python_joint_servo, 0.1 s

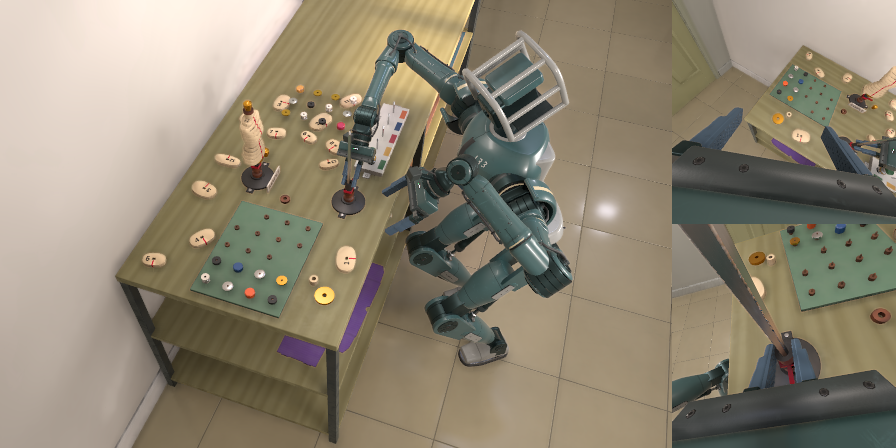R joints 108 63 -116 124 -88 30 -1, 448 -124 94, 37 63 -68, 86 -51 0, 22. L joints 151 64 -103 114 -80 82 42, 432 256 400, 73 -13 -68, -18 -98 0, 110. Torso joints 248. Base. Camera 742 1203 1585, -12 -61 -78, -98 19 0
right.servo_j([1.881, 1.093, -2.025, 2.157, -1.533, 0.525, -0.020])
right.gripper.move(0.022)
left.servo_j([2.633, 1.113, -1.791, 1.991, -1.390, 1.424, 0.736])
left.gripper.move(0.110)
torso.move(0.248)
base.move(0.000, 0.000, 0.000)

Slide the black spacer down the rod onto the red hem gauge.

right.servo_j([1.879, 1.094, -2.024, 2.153, -1.519, 0.529, -0.031])
right.gripper.move(0.037)
